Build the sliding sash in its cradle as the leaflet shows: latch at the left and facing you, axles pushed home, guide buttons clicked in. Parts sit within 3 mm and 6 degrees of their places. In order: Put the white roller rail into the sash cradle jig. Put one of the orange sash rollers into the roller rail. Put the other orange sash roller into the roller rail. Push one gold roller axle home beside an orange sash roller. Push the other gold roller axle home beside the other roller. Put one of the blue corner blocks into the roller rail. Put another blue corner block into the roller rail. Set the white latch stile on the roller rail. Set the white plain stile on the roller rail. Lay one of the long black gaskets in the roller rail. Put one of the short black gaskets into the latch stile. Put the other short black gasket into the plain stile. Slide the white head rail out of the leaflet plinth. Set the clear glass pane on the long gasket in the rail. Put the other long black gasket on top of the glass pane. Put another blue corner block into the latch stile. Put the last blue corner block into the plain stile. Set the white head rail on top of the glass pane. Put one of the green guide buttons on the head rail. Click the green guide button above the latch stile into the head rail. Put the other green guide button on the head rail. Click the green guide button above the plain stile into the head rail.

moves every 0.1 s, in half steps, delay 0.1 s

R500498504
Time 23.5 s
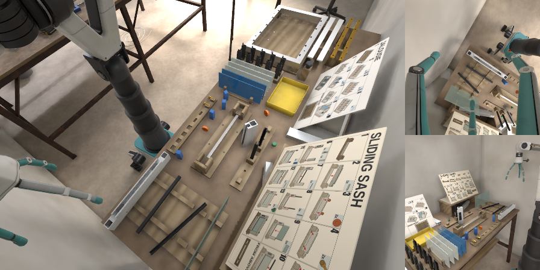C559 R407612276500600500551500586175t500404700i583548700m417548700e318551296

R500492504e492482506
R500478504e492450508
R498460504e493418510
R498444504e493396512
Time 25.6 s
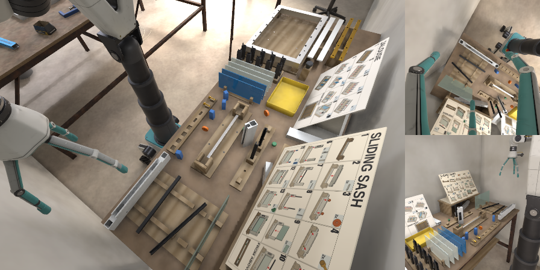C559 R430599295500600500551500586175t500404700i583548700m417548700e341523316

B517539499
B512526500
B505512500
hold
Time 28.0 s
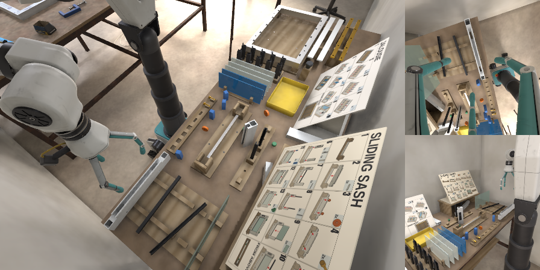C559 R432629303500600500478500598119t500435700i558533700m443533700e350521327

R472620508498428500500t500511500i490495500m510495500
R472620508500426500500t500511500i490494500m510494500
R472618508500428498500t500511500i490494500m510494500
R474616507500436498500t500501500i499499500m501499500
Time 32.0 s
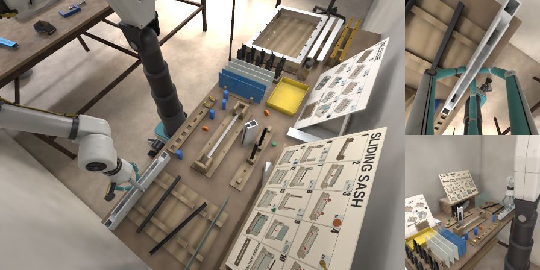C559 R423682305500600500417500556026t500477699i513511697m487511697e361542315

Rt500525492i487484494m513484494
Rt500523492i486486493m514486493
R500488504t500523493
R502478504
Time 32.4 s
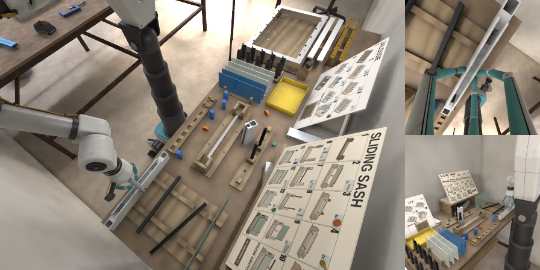C559 R423682305500600500417500556018t500477699i506510695m494510696e361542315

R506462508
R513448511i488485493m512484493
R527436521
R544432534e488488507
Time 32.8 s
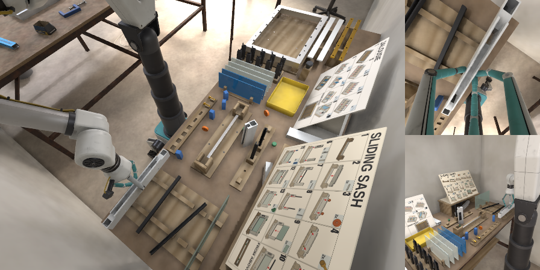C559 R425675306500600500417500556018t500477699i506510695m495510695e360538316

R565436546500500498500
R581446558
R596462569
R606474576i489484493m511484493
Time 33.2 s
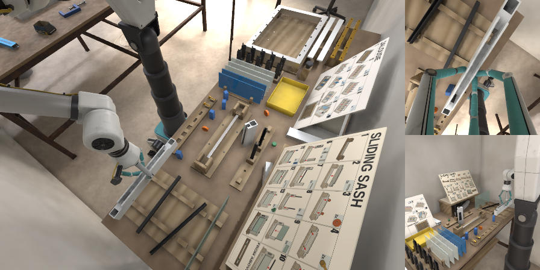C559 R438665315501600500417501556018t500477699i506510695m495510695e362541315

R613482580500500498500
R615486582498500498500
R615488582
R615488582m510483494
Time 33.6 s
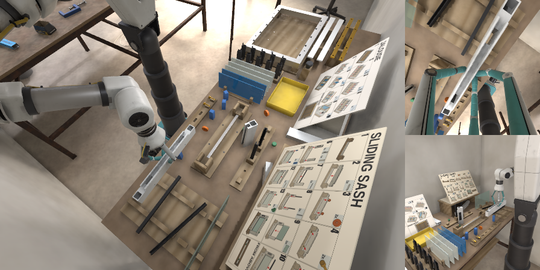C559 R458663328501600499417502556018t500477699i506510695m495510695e373558311

R615488580500500498500
R615488580e606588494
R613488582498500498500i490483494m510483493e612580500
R615488582498500498500i487486493m513486493
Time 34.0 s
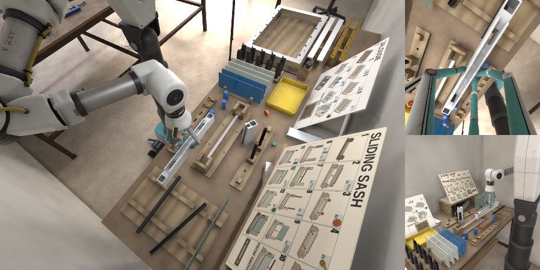C559 R478662341502600499417502556018t500477699i506510695m495510696e392576309

R613488582
R611492578498500496500
R600500573
R588510565
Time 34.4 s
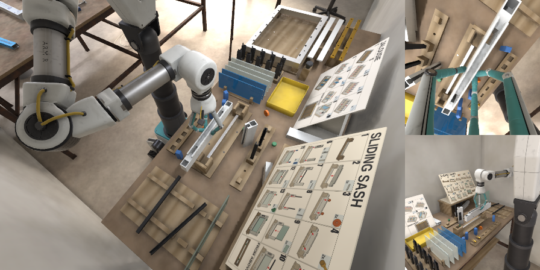C559 R495661353503600498417503556018t500477699i505510695m495510696e409585312

R571516552
R552520539
R531522524
R515520513
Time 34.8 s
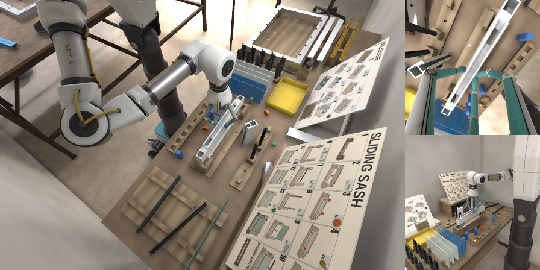C559 R508665362503600498417504556018t500477699i505510695m495510696e426594318

R504512508
R500504504
hold
hold
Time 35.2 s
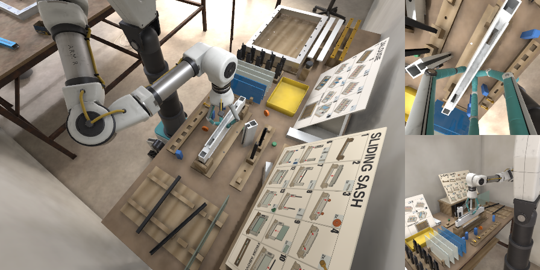C559 R508667362504600498417504556018t500477699i505510695m495510696e426595319

hold
R500502504
R500510502
R500516504
R498518502500502498500
R498522502
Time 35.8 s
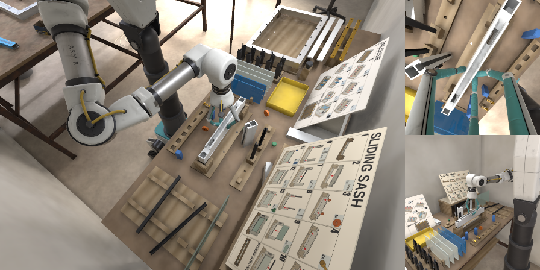C559 R508669362504600498417504556018t500477699i505510695m495510696e426596319

R498526502
R500532502
R500532504i488485493m512485493
R500524506
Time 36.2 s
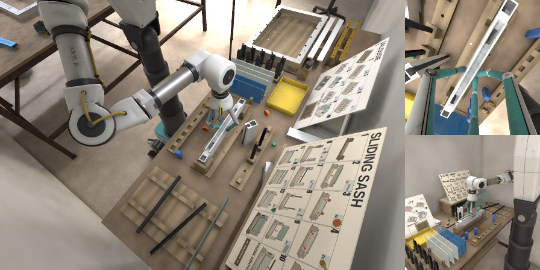C559 R508673362504600498418505556017t500477699i505510695m496510695e425597320

Rm510484494
hold
hold
hold
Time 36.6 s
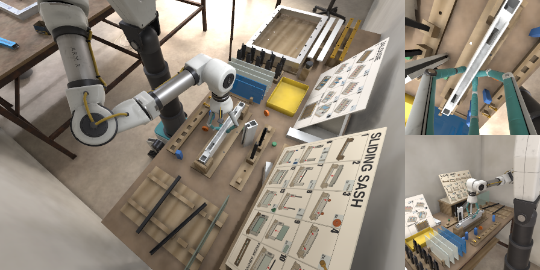C559 R508677362505600498418505556017t500477699i505510695m496510695e425598321

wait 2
R500500502t500512497i494492497m505492497
Rt500501500i500500501m501500500
Rt500499500i501500500m499500500
Rt500498500i502500500m499500500
Rt500498500i502500500m498500500
Rt500498500i502501500m497501500
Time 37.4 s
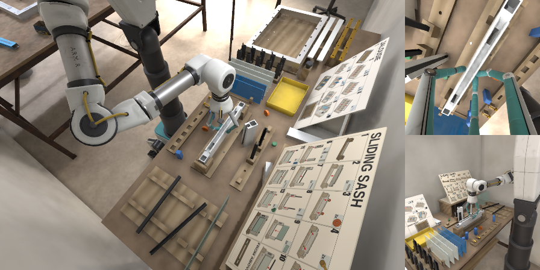C559 R508677362505600498418505556021t500475699i506512696m495512696e425598321

Rt500493500i515505502m484505502
Ri520505503m481505503
R498498502t500497501i516503503m485503503
Rt500501501i507500502m493500502
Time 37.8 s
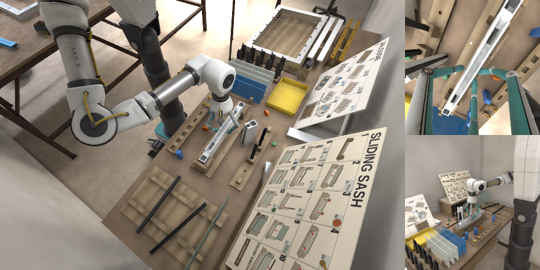C559 R508677362505600498418505556045t500468699i522516698m478516698e425598321

Rt500502500
hold
hold
R500476504
R498454504500502500500
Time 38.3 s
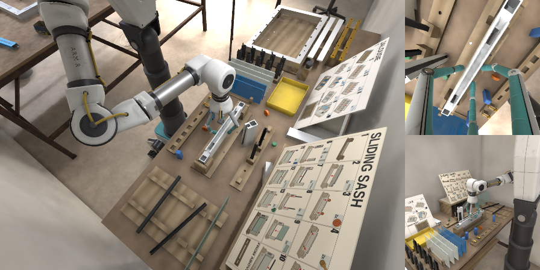C559 R508677362505600498418505556048t500470699i526515699m474516699e425598321

R492430508500516502500
R485426513500534502500
R475438521500552502500
R469460524500566502500
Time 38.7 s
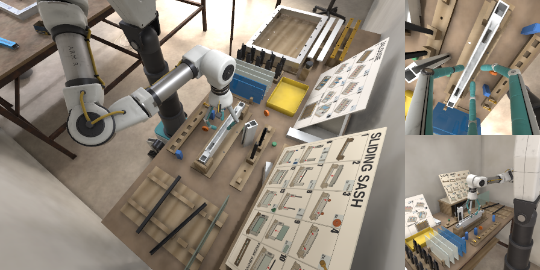C559 R507668363504600498422505563048t500470699i526515699m474515699e425596319

R463480526502574504500
R464490528502578504500
R466496528502578504500
R466500528502576502500
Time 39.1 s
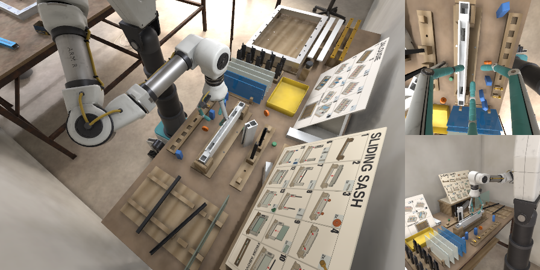C559 R501663367501600498460503592048t500470699i526515699m474515699e422600321

R463506526502576502500
R463512526502578502500
R463528526502578502500
R465544526502574500500
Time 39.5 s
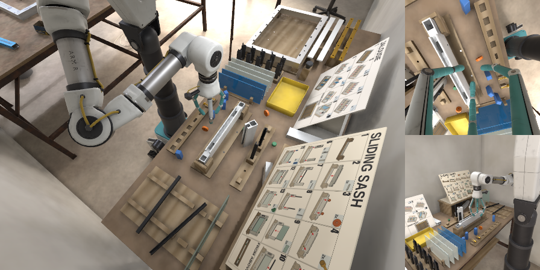C559 R495664371500600499499501600048t500470699i526515699m474515699e419604324

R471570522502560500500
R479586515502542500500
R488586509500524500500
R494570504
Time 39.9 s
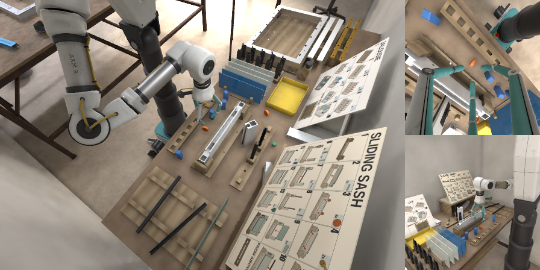C559 R490674374499600501536500593048t500470699i526515699m474515699e412610329

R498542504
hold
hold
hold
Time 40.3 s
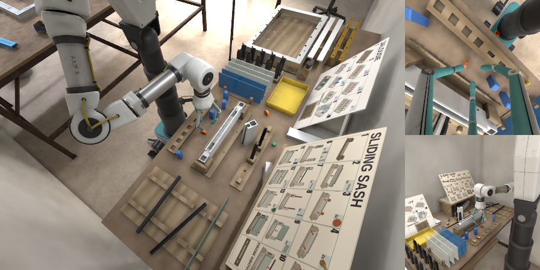C559 R489684375499600500540500591048t500470699i526515699m474515699e410613331

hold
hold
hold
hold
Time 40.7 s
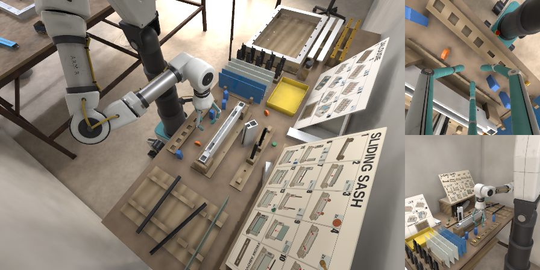C559 R489684375499600500540500592048t500470699i526515699m474515699e410613331

R498486500
R496472496
R487458479
R478456459
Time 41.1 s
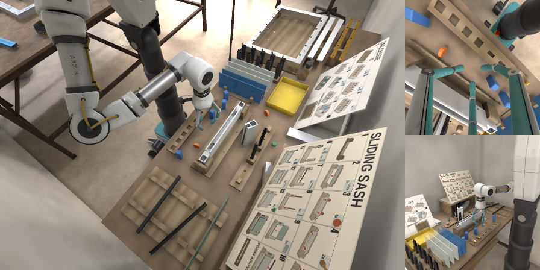C559 R489682374500600500540500591048t500470699i526515699m474515699e410612331

R467472442
R464492438500502500500
R471514454
R485524475
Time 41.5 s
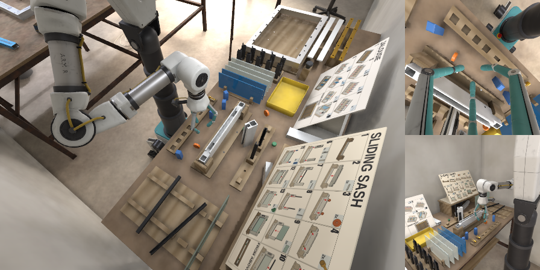C559 R484677364500600500541500591048t500470699i526515699m474515699e401604324

R494522494
R498512500
hold
hold
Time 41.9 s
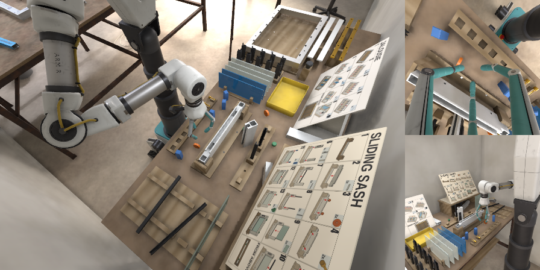C559 R483681362500600500541500591048t500470699i526515699m474515699e400604325

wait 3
R500482500
R498468494
R493466480
R488478467500498498500
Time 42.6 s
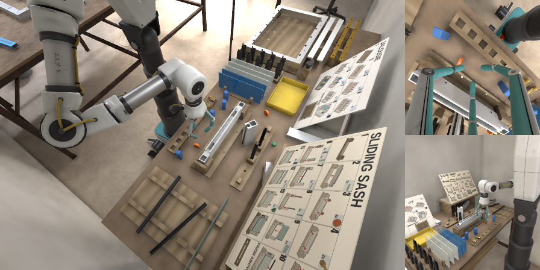C559 R483679362500600500541500591048t500470699i526515699m474515699e400604324

R486502459
R484520459
R488536469498500500500
R493540482
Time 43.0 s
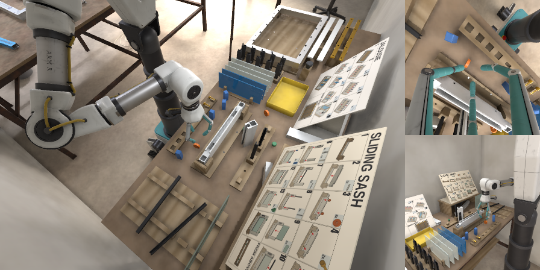C559 R480679354501600501540499591048t500470699i526515699m474515699e395599321

R498530494
R498514500
hold
hold
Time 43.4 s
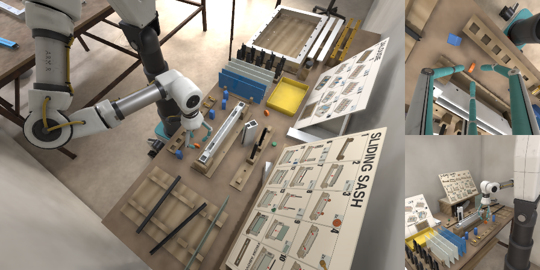C559 R480684352500600500540500591048t500470699i526515699m474515699e395600322

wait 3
R500502502t500505500i495497500m505497500
R500504502t500510500i491494500m509494500
R500508504t500503500i496497499m504497499
R500508504t500510498i487492496m513492496
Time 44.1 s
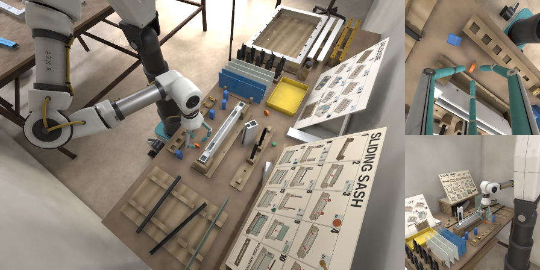C559 R480684352501600500541500591033t500477699i520511699m480512700e395600322

R498514504t500503500i498499500m502499500
R498518502502500500500t500505499i494497499m506497499
R498528502t500511497i487492496m513492496
R500532502t500501500i499499500m501499500
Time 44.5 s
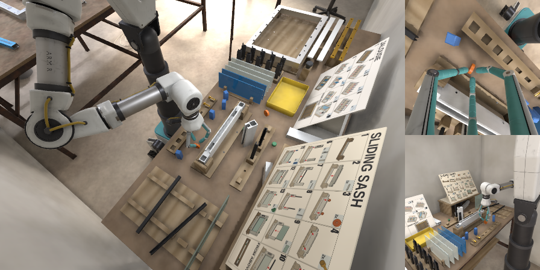C559 R480687352500600500541500591020t500482698i514508698m486508698e395601323

R500524504t500496502i506504503m494503503
Rt500492503i511508505m488507505
Ri506504502m494504502
Rt500499500
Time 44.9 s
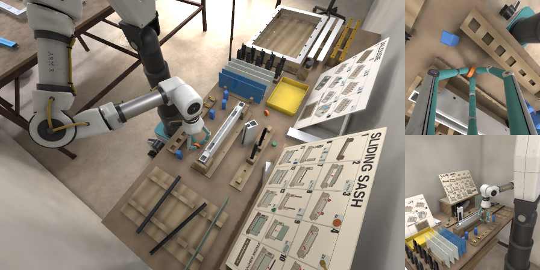C559 R480691353500600501540499591024t500481699i516509699m485509700e395602324

R498498502
Rt500501500i499499500
hold
hold
R498498502
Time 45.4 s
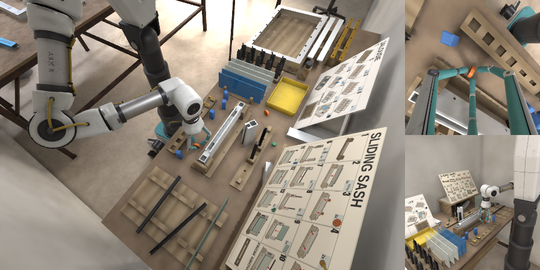C559 R480691353501600501540499591026t500481699i517509700m483510700e395602324

hold
hold
R500498502
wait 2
Rt500505500i495497500m505497500
hold
Rt500505500i495497500m505497500
Rt500505500i496498500m505497500
